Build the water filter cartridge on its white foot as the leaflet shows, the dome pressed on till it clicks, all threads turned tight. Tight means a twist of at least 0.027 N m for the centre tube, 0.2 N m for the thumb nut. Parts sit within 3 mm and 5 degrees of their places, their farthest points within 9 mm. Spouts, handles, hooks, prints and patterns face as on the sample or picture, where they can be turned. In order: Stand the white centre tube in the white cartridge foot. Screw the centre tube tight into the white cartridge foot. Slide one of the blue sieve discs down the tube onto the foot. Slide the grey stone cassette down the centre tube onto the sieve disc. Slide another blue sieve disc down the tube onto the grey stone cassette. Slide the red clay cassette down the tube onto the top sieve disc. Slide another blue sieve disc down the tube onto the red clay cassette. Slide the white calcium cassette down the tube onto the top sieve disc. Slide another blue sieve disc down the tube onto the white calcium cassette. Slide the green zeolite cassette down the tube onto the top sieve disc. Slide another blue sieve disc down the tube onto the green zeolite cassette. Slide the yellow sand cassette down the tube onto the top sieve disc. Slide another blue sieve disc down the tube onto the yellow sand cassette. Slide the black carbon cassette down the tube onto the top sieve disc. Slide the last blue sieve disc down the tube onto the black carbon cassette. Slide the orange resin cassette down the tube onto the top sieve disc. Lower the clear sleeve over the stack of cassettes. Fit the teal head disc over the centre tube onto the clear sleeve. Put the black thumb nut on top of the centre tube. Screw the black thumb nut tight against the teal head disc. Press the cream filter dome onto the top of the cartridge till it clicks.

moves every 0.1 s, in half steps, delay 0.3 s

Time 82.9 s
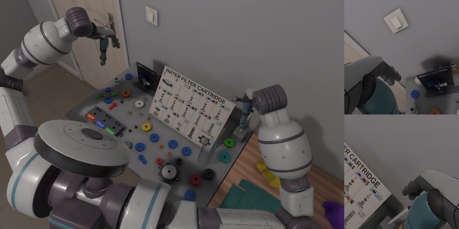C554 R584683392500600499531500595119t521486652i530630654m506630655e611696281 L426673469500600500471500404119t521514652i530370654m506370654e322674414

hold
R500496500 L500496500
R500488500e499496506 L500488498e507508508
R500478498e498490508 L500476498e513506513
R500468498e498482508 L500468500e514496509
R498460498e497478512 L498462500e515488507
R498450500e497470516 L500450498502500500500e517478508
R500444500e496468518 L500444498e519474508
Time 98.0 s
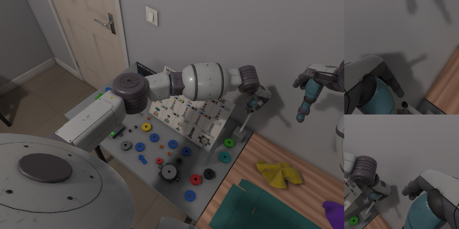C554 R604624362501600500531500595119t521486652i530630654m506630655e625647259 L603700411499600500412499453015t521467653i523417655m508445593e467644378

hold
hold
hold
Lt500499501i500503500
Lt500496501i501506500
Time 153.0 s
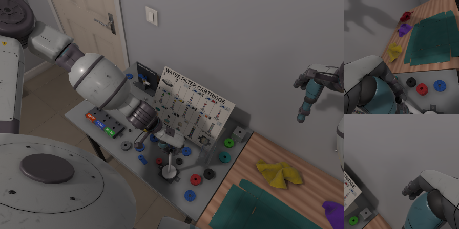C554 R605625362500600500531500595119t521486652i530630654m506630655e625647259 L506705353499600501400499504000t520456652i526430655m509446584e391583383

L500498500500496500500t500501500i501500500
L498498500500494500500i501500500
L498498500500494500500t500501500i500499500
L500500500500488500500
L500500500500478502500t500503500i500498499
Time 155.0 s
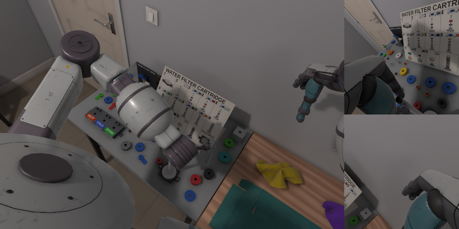C554 R604624362501600499531500595119t521486652i530630654m506630655e625647259 L505704353501600499544498410009t521463654i523421655m509446593e430614391

L500502500500508502500t500498499
L502502500500522500500t500495499i500503500
L500500502500556500500t500494500i500504500e463474502
L500500502500590500500t500496500i500504500
L498498502498608500500t500497500i500504500e401456505
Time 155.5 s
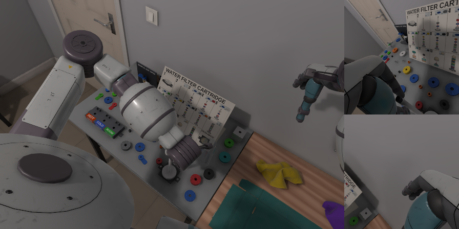C554 R604624362501600500531500595119t521486652i530630654m506630655e625647259 L505704353500600499545500411008t521462653i523421655m509446593e432613390

L496500501498612498500t500501500i500504500e381464502
L497498503498612498500t500501500i501505500e363470501
L500500502498612498500t501494498i501506498m500500499e362480494
L500498500497610497500t501486496i502512495m500500496e372480486
L500498500497606497500t502480493i503518492e398468480
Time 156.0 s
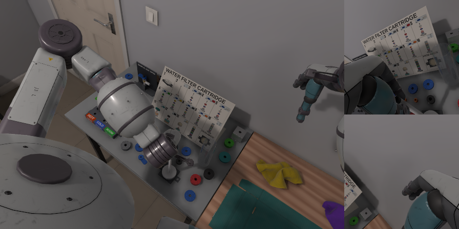C554 R604624362500600500531500595119t521486652i530630654m506630655e625647258 L505705353498600500471499404001t521457653i524426655m509446593e414604391

L500498500497596497500i503518493m500500496
L500498498497586497500t501483494m500500496e484426472
Re499504504 L502496498497574497500m500500496
L502496500497544497500m500500496
Lm500500496
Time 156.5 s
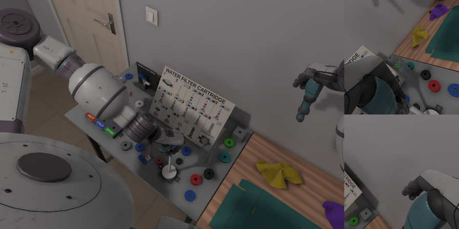C554 R604624362501600500531500595119t521486652i530630654m506630655e625647258 L505705354497600501405498469000t522455652i524428654m509446589e388596388

L500496498498502500500
Lt498483494m500500496
Lt498488496i502513495m500500498
L500496498500498500500t500497499i501504499m500500501
L500496498500496500500t500501500i500499500
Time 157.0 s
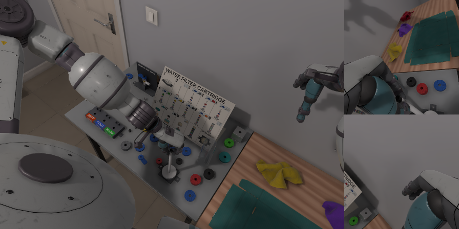C554 R604625362500600499531500595119t521486652i530630654m506630655e625647259 L505705354499600501400499504000t524455652i524428654m509446583e392582383

L500496498498494500500
L500498498498494500500t500501500i500499500
L500500500500488500500
L500500500500478500500t500503500i499497500
L498502498500450502500e476572523
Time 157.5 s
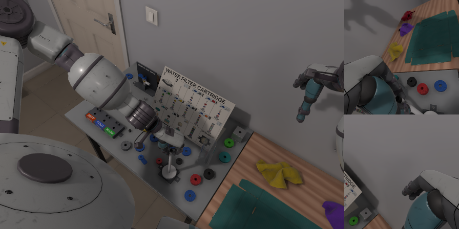C554 R604625362500600500531500595119t521486652i530630654m506630655e625647259 L505705354499600500400499501001t524457653i524426655m509446583e391584383

L498500500500424500500e496582526
L500500500502406500500t499502500i500499500m500500503
L502496500504396501500i500499500m500502505e577544523
L502498498504392501500t498502500i500499500m500502505e613528517
L502500498504390501500i500499500m500501504e628522512
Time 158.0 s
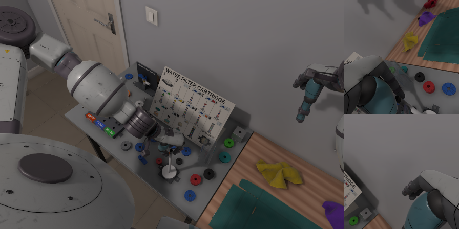C554 R604625362500600499531500595119t521486652i530630654m506630655e625648259 L505705353498600499406498467005t524460653i524423655m509446583e387597388

L501504496503390503500i500499500m500500503e636528507
L500500498503390503500e629530500
L500500498503392503500m499499502
L500500498501394504500m499499502e598534491
L500500498501422504500e572510489
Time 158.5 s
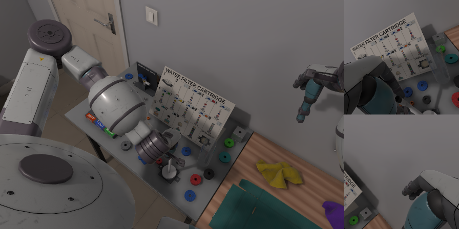C554 R604625362501600499531500595119t521486652i530630654m506630655e625648259 L505705353501600498474498403007t522462653i524422655m509448589e412607392

L502498498503464505500m500499502
hold
hold
hold
hold
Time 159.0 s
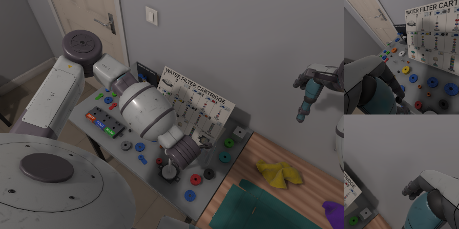C554 R604625362500600499531500595119t521486652i530630654m506630655e625648259 L505704353501600499547499412008t522462653i524421655m508446592e431613391

L500502500500508500500t499499500i500502500
L500502500500522500500t499496500i500504500
L500500502498556500500i500504500e461470502
L500500502498590500500i500504500
L498498502498606498500t500497500i500504500e401458505
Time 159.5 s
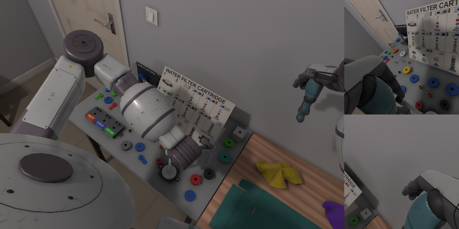C554 R604625362500600500531500595119t521486652i530630654m506630655e625648259 L505704353500600500545500411008t522462653i524422655m508446593e432613390

L496500499498610498500t500497500i500504500
L498498502498612498500t500497500i500499500e367472499
L500500502498612498500i500504499e364476493
L500498500498610498500t501491497i502512496m500500497e374478487
L500496500497606495500t501485494i503519493m500501496e396468479
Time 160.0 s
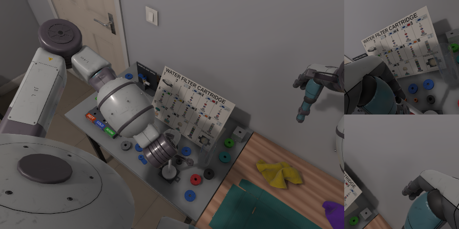C554 R604624362500600500531500595119t521486652i530630654m506630655e625648259 L505705353498600499471499404001t521457653i524427655m508446593e414605391

L500500500497596497500t501482494i503520493
L500498500497588497500t500483494m500500496e484424470
L502498500497574497500m500500496
L502496500497544497500t498484494i504521492m500500496
Lt496484494m500500496
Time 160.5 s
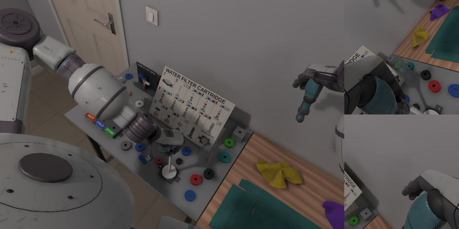C554 R604624362500600500531500595119t521486652i530630654m506630655e625648259 L505705354498600501403498477000t524455652i524428655m508447589e389591386

hold
Lt495484494m500500496
Lt496488496i502514495m500500498
L501496496t499497499i501504499m500500501
L501494496t500501500i500500499
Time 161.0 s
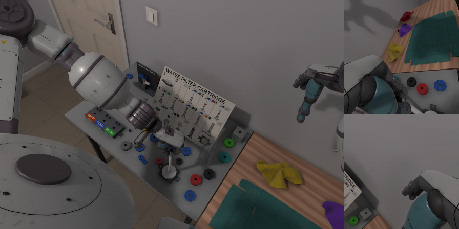C554 R604625362500600499531500595119t521486652i530630654m506630655e625647258 L505705354499600501400499503000t526455652i524428655m509446584e392582383

L500494498t500501500i500499500
L501494496t500501500
L505498489502498500500
L509506477504494501500t500503500i500497500
L515514458506486501500t498508500i499493500m500500503
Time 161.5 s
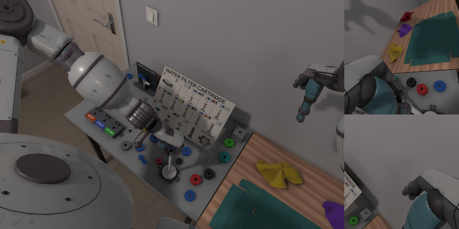C554 R604625362500600500531500595119t521486652i530630654m506630655e625647258 L505705353499600500400499503000t526457653i524426655m509446584e392581382

L527514440510480500500t497508500
L543504434512474501500t496505501e574564528
L555484438510470500500m500500503e599528514
L556454467504474499500t498500500e575482496
L549424502498484498500m500500503
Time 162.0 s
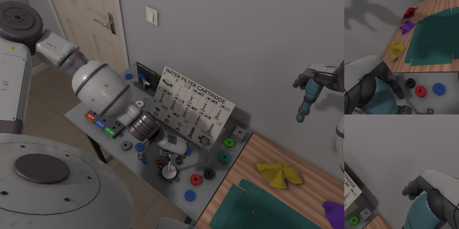C554 R604625362501600499531500595119t521486652i530630654m506630655e625647258 L509706345498600504400498494010t525463653i523421655m509446586e395594388

L520412529490496498500m500500503
L491414541484508497500
L464440552482520496500m500500503e400450472
L448470558486528497500m500499502e397464473
L444502551494530499500
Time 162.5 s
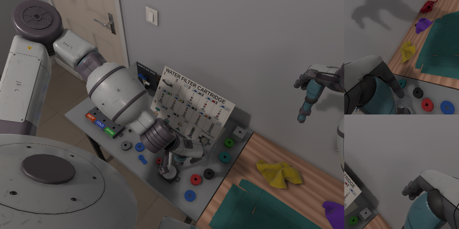C554 R605625361500600500531500595119t521486652i530630654m506630655e625648259 L521693340497600505403498477012t522465653i523419655m509446590e406588386

L449526536502526500500
L462528522504518501500
L475522511504510501500
L489510504
L496504499502502500500
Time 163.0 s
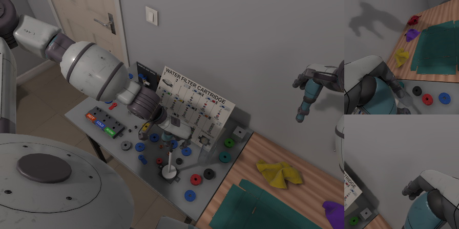C554 R604625362500600500531500595119t521486652i530630654m506630655e625648259 L509687352499600498400499499012t522465653i523419655m509446593e384582381

L500500500
hold
hold
Le492526508
Le478554518
